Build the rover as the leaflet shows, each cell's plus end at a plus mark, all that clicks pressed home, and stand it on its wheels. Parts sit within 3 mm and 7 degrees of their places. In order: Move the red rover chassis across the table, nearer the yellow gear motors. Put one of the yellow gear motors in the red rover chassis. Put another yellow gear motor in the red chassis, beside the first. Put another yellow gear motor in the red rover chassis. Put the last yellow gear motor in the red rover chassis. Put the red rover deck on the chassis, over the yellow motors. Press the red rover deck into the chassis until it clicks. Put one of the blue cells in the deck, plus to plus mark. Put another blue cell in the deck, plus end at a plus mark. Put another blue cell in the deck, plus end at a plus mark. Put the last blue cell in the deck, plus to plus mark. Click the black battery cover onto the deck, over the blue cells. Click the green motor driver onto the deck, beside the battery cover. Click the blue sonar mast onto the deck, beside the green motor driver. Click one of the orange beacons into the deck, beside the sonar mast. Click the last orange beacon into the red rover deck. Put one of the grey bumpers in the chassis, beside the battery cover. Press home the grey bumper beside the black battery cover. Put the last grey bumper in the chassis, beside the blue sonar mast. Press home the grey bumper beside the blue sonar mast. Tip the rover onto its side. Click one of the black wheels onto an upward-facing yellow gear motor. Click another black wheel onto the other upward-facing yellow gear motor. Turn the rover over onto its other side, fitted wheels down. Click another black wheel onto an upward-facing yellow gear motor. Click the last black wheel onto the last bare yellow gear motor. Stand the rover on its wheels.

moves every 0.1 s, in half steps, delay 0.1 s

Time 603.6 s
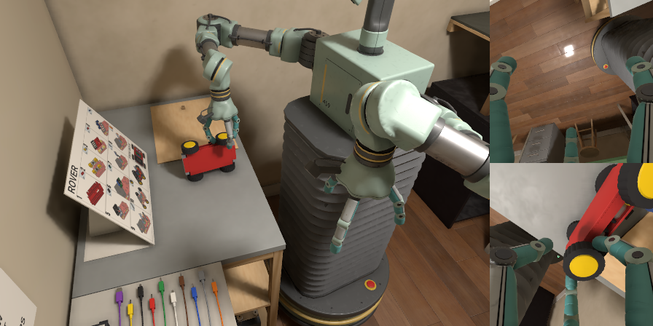C542 R475676474504599488464512592060t500465646i534520647m466520647e464615551 L543630355500600500459500591142t500582647i571459647m429459647e603598332

R507500485507500503500i492498498m509498498
R513502474511500505500
R516502464515500507500i491498498m510498498
R519502454520500508500m510498498
R522502448523500508500i490498498
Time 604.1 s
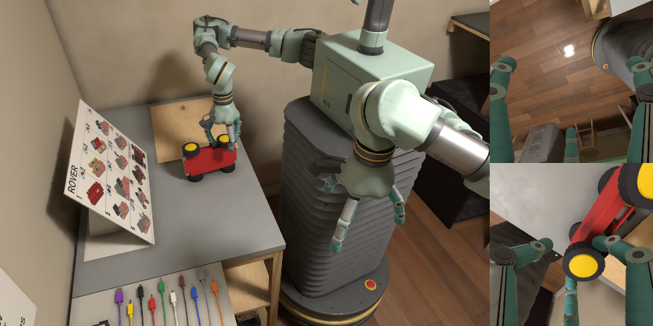C542 R477676470502600495464506593059t500465646i534519647m467519647e462614544 L543630355500600500459500591142t500582647i571459647m429459647e603598332

R524502444524500510500m511498498
R526504443524500510500i489497498m511497498
R525506445519500509500m512497497
R525510445515500507500i488497498
R522512448
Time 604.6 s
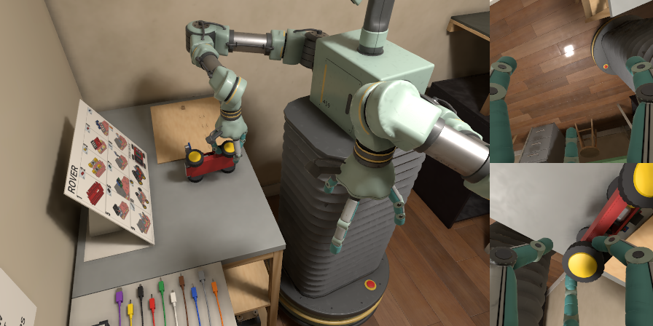C542 R481677459496599511464489593059t500465646i534519647m467519647e459610520 L543630355500600500459500591142t500582647i571459647m429459647e603598332

R523514449504500502500i487496497m513497497
R522518452501500502500
R521520453501500502500i486496497
R519524454m514497497
R519528454i485496497
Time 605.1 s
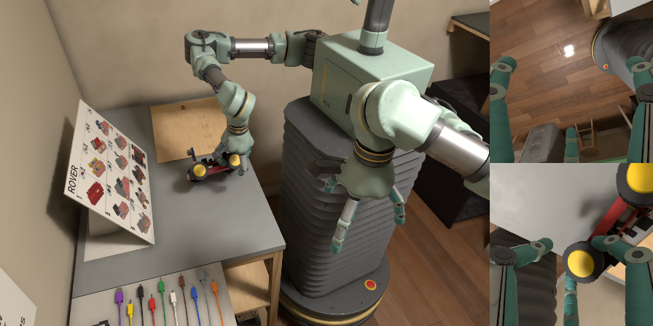C542 R485682448494599514464485592058t500465646i534518647m467518647e460612503 L543630355500600500459500591142t500582647i571459647m429459647e603598332

R519532457
R518534460501500502500i484496496m515497496
R517536466
R516538467i483496496m516498496
R514542471
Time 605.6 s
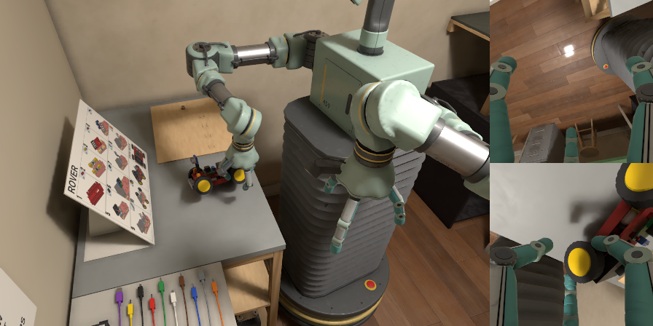C542 R488689440494599515464484592058t500465646i534518647m467518647e462617493 L543630355500600500459500591142t500582647i571459647m429459647e603598332

R513544474
R511542477500500500500i482496495m517498496
R510540483
R506534488501500502500i481496495
R506526491m518498496
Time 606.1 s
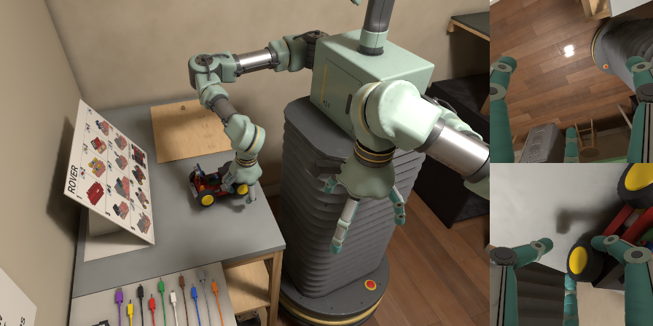C542 R490698435494599516464483592058t500465646i533518647m467518647e464623488 L543630355500600500459500591142t500582647i571459647m429459647e603598332

R504518495i481496494
R503510498i480496494
Rm519497495
hold
Ri480496494
